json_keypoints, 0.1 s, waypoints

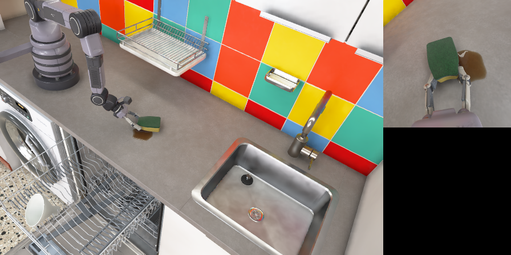R 509 25 947, 64 44 -63, 57 -82 1, 44. Camera 1111 -624 1806, -34 63 -70, 81 58 13
{"arm": {"points": [431.6, -27.3, 1022.2, 490.4, 51.6, 946.4, 526.7, -0.8, 946.9]}}

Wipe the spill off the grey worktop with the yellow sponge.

{"arm": {"points": [437.3, -60.7, 1020.8, 496.9, 16.4, 944.3, 531.8, -34.5, 945.1]}}
